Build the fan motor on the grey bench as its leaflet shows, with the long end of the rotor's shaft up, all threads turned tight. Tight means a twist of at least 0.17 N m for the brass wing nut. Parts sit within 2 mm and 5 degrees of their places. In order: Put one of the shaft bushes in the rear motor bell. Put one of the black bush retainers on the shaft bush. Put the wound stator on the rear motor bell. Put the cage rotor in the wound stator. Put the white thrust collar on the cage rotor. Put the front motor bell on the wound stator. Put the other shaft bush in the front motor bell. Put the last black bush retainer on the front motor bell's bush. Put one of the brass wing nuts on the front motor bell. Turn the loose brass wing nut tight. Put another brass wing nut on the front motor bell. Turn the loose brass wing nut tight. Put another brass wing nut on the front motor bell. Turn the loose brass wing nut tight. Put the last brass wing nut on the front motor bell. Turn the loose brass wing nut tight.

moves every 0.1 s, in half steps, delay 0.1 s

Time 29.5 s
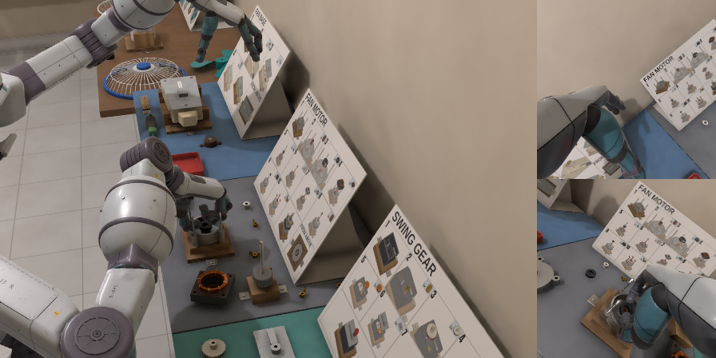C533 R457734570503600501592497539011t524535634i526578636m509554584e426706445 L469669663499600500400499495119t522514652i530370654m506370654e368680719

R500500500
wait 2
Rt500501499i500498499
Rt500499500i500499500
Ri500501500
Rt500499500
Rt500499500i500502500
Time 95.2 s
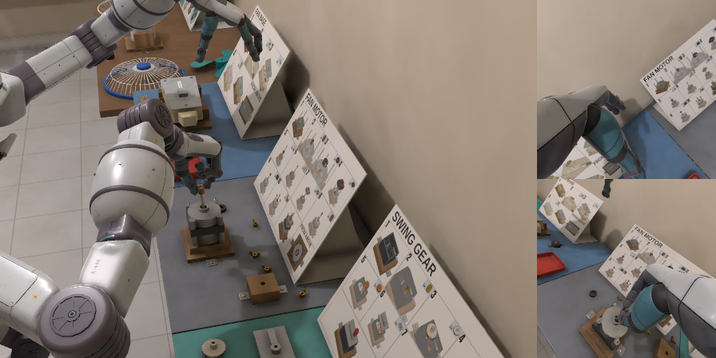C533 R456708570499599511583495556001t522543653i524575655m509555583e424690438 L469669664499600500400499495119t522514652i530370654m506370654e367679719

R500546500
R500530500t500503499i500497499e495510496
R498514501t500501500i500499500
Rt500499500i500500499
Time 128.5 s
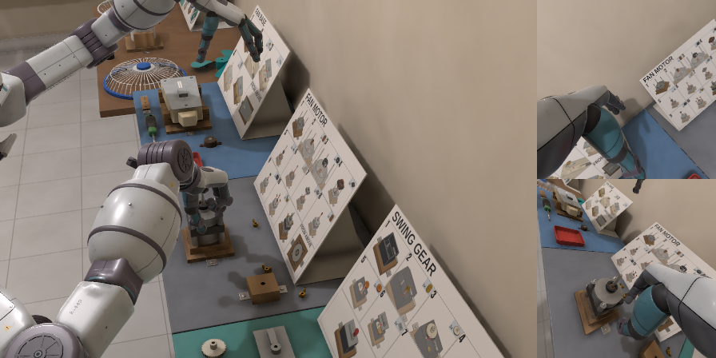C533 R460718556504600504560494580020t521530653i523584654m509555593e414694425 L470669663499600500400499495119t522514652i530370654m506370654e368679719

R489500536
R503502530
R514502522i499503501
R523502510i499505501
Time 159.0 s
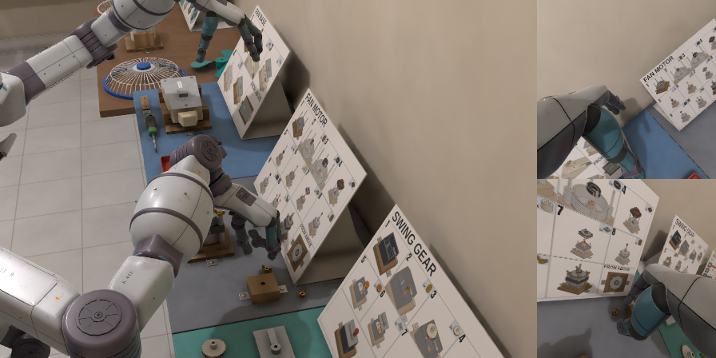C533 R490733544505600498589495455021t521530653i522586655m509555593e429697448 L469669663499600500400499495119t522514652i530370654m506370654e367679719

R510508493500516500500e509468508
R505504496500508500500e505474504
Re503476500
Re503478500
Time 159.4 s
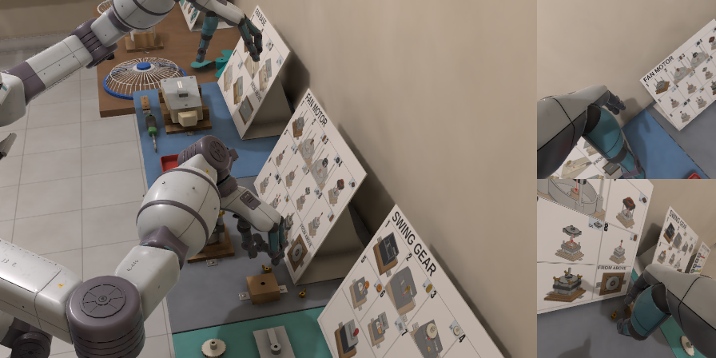C533 R491734543505600498585495448021t521530653i522586655m509555593e430691449 L469669663499600500400499495119t522514652i530370654m506370654e367679719

hold
hold
hold
R504514505
R507528512500498500500
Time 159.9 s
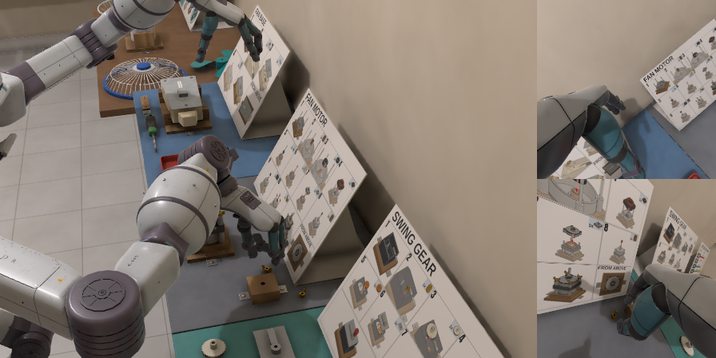C533 R491734543505600497585495448021t521530653i522586655m509555593e431690449 L469669663499600500400499495119t522514652i530370654m506370654e368679719

R507536512
R503534508500498500500
R500528503e500508503
R498520501
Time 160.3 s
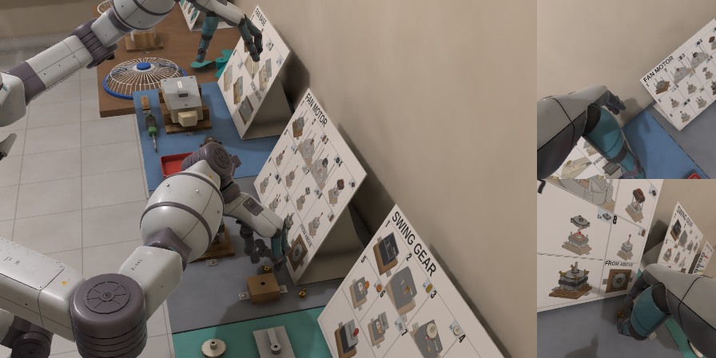C533 R492740545504600497586495449021t521530653i522586655m509555593e431693450 L469669664499600500400499495119t522514652i530370654m506370654e367679719

hold
R500504500
hold
Rt500502500i500496500
Rt500504500i501495500
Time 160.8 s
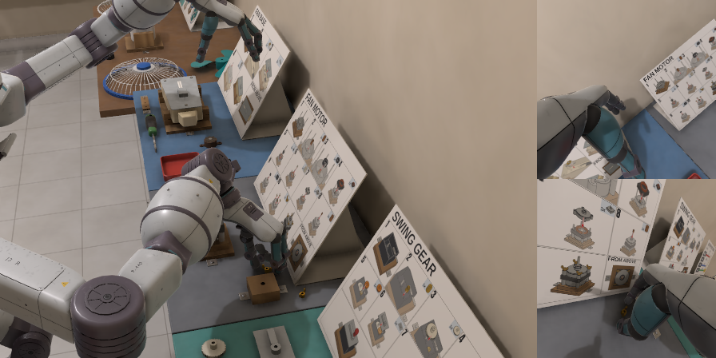C533 R492742545505600498586495449021t521530653i522586655m509555593e431693450 L469669663499600500400499495119t522514652i530370654m506370654e367679719

Ri501495500
Rt500504500i501495500
Rt500504500i500495500
Ri500495500
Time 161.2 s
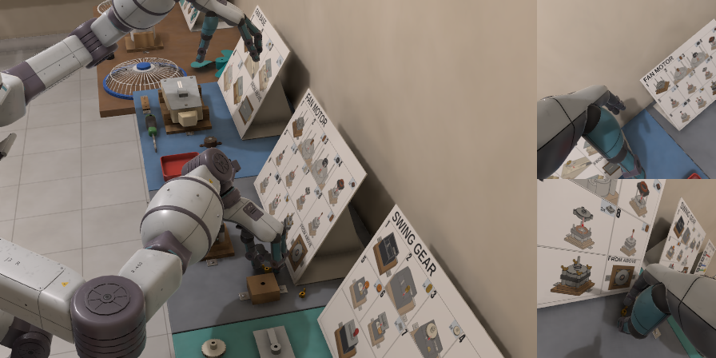C533 R492742545505600498586495449014t521534653i523580655m509555593e431694450 L469669663499600500400499495119t522514652i530370654m506370654e367679719

Rt500504500i500495500
Rt500501500i500498500
Rt500504499i501496499m500500497
Ri501496498m500499496
Rt500507499i501494499
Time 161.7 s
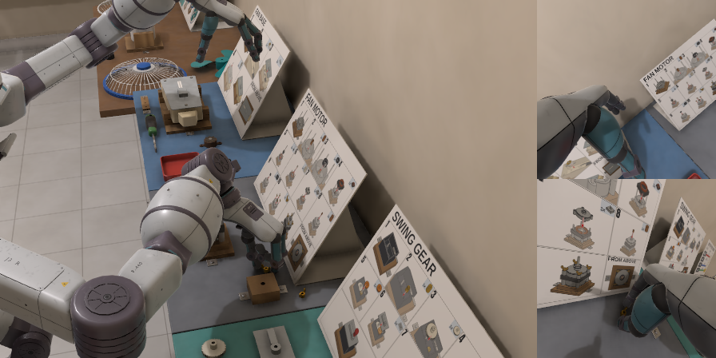C533 R492742545505600498586495449011t521535653i524577655m509555591e431694450 L469669663499600500400499495119t522514652i530370654m506370654e367679719

Rt500506499m500500496
Rm500500496
Ri501494498m500500496
hold
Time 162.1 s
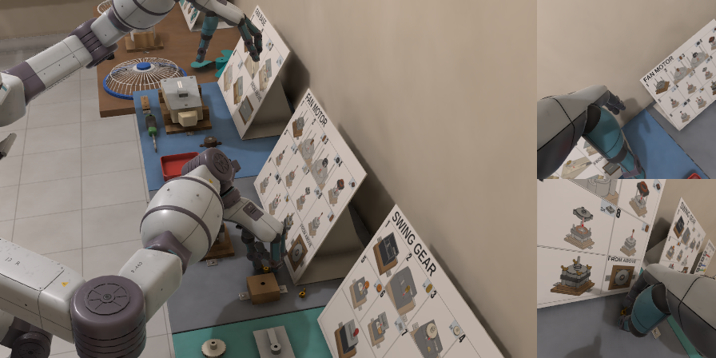C533 R492742545505600498586495449010t521536653i524577656m509554587e431694450 L469669663499600500400499495119t522514652i530370654m506370654e367679719

R500498500m500501498
R500482500
R500462500
R500440500
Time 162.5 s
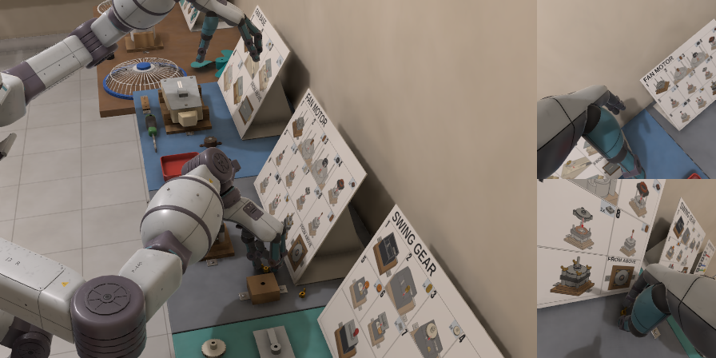C533 R492740545505600497586495449010t521536653i524577655m509555584e431692450 L469669663499600500400499495119t522514652i530370654m506370654e367679719

R497428502e505460504
R489424506e506430501
R477426510e504404502
R455432514500502500500e500388503
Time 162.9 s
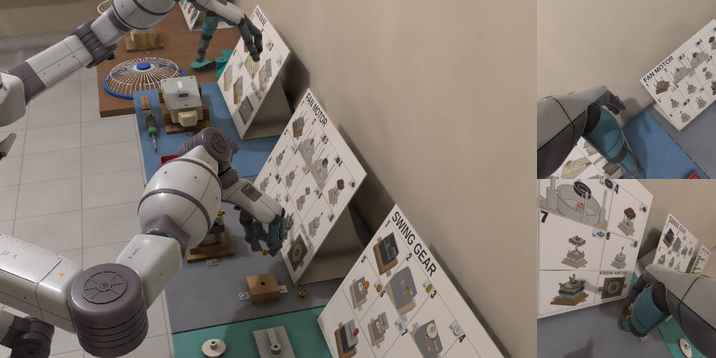C533 R491726546505600498586494449010t521536653i524577655m509555584e432680450 L469669663499600500400499495119t522514652i530370654m506370654e367679719

R435440520500504500500e497380512
R415454527501506502500e495380516
R403466531500508503500e493380530
R396476532500508503500t502506499e488376537
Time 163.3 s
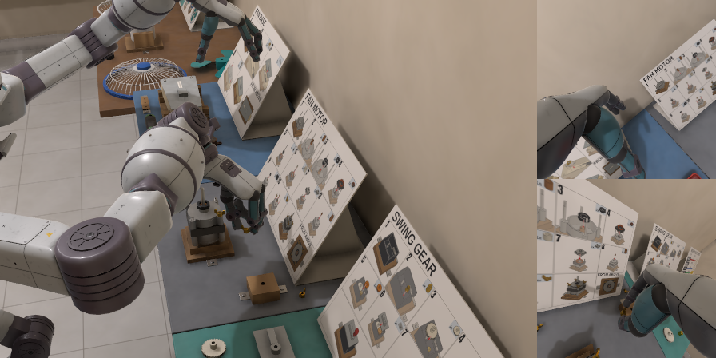C533 R477716550506600498584494447010t521536653i524577655m509555584e431656453 L469669663499600500400499495119t522514652i530370654m506370654e367679719

R397478533500508503500e488390544
R405480530500506503500e487404545
R415482527500506503500e491428544
R439488519e495458534
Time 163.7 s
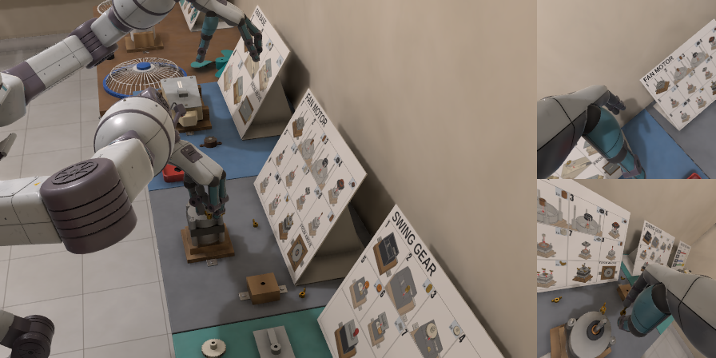C533 R457712556506600497582494443010t522536653i524577655m509555584e428636461 L469669664499600500400499495119t522514652i530370654m506370654e367679719

R461494512500504503500
R480498507
R491498504
hold
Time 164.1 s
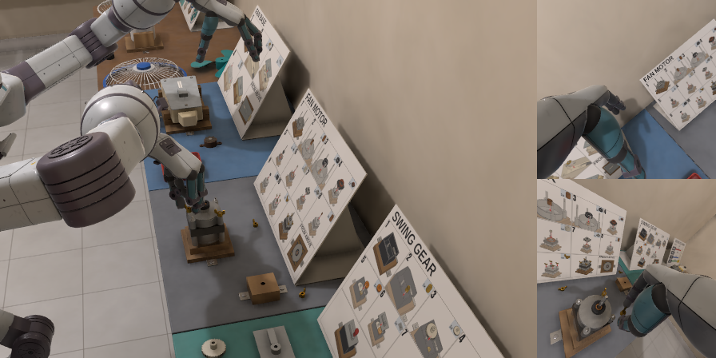C533 R449710558505600497580494441010t522536653i524577655m509555584e428634464 L469669663499600500400499495119t522514652i530370654m506370654e367679719

hold
R498500501
hold
R500500500
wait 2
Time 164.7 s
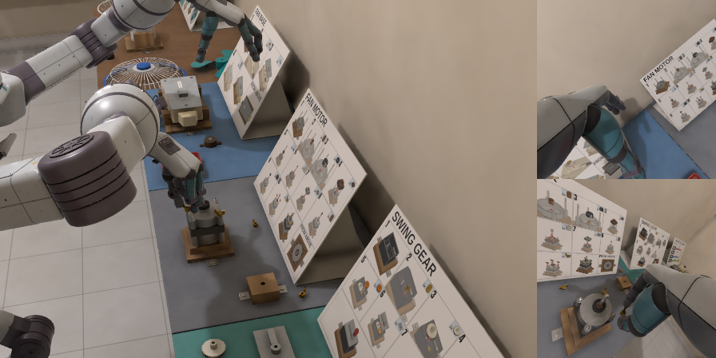C533 R449710558504600497581495441010t522536653i524577655m509555584e428634464 L469669663499600500400499495119t522514652i530370654m506370654e367679719

R506512508
R513524513
R511528512
R506524505
R501518502
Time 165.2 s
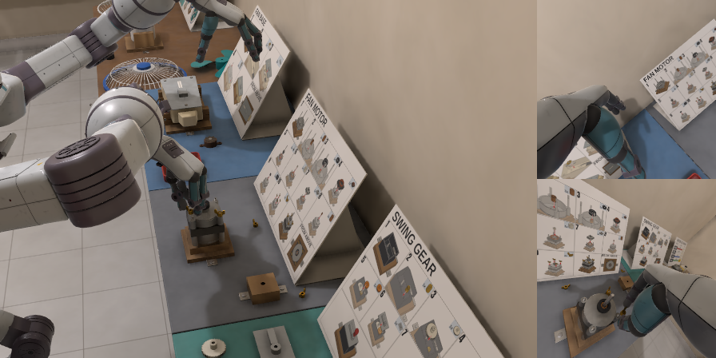C533 R451714560504600497580495441010t522536653i524577655m509555584e430637467 L469669664499600500400499495119t522514652i530370654m506370654e367679719

R497512500
R497506500
R500504500
hold
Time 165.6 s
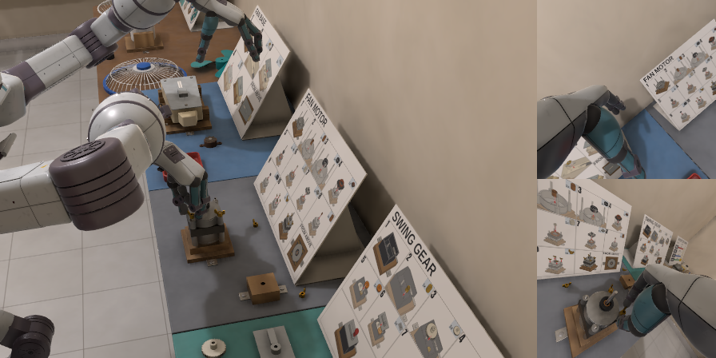C533 R451716560505600497581495441010t522536653i524577655m509555584e431638467 L469669663499600500400499495119t522514652i530370654m506370654e367679719

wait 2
Rt500503499i500497499
Rt500499500i500499500
Ri500501500
Rt500499500
Rt500499500i500501500
Rt500498500i500501500
Rt500495500i499505500
Rt500494500i499508499m500500503
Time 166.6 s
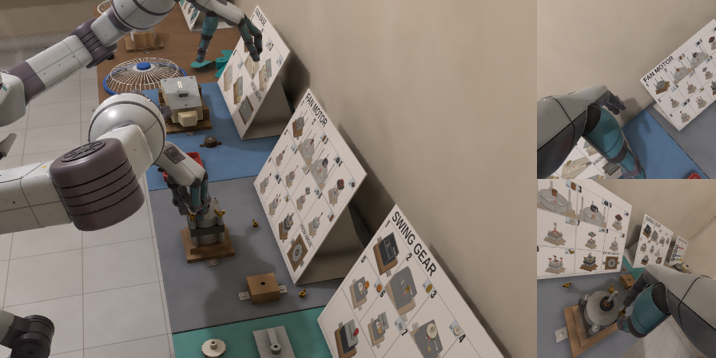C533 R451716560504600497581495441014t522534653i524580655m509555584e431638467 L469669663499600500400499495119t522514652i530370654m506370654e367679719

Rt500497500i499506500m500501504
Rt499499500i499503500m500502504
Rm500500503
Rm500500503
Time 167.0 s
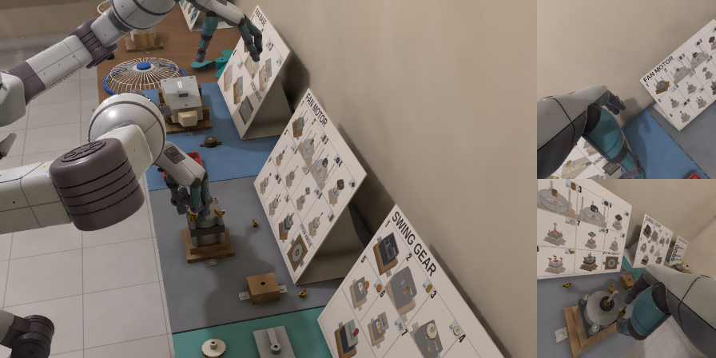C533 R451716560504600497581495441022t522530653i522587655m509556587e431638467 L469669663499600500400499495119t522514652i530370654m506370654e367679719

R499500506
R501502517m500500502e505496519
R499502526m500500502e506494528
R498502527m500499502e507496530
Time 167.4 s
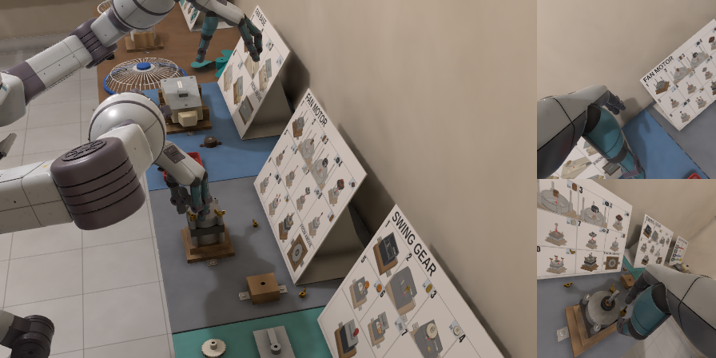C533 R451717562504600497581495441022t521530653i522587655m509556590e432638470 L469669663499600500400499495119t522514652i530370654m506370654e367679719

R494502525e508500527
R487502520m500499501e505498524
R486502508m500499501
R495500494
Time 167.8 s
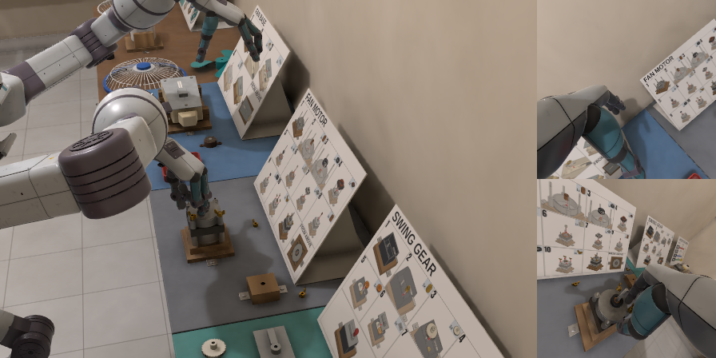C533 R449717567504600497581495441021t521530653i522587655m509555592e433637474 L469669663499600500400499495119t522514652i530370654m506370654e368680719

R499500483
R497500480
R490500480
R483500481
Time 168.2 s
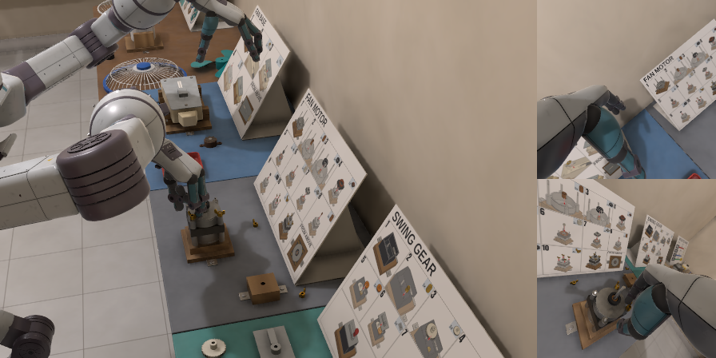C533 R448717564505600497581495441020t521530653i523586655m509554593e432638471 L469669663499600500400499495119t522514652i530370654m506370654e367680719

R477502483
R472502489i500498499
R473500498i500497499
R476500508
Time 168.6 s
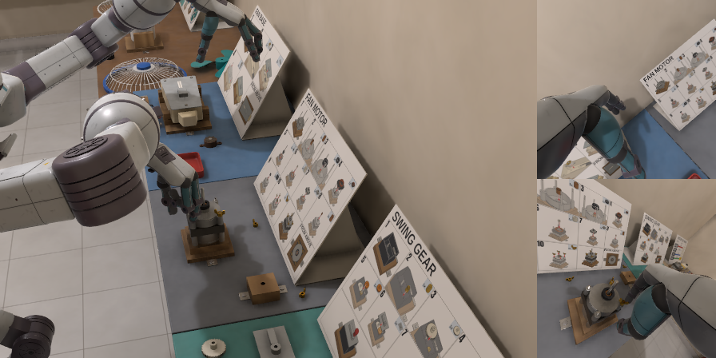C533 R444717561505600497581495441022t521530653i522589655m509554593e431638469 L469669663499600500400499495119t522514652i530370654m506370654e368680719

R483500518i500496499
R493500523e505492526
R505500526
R515500526i500496500
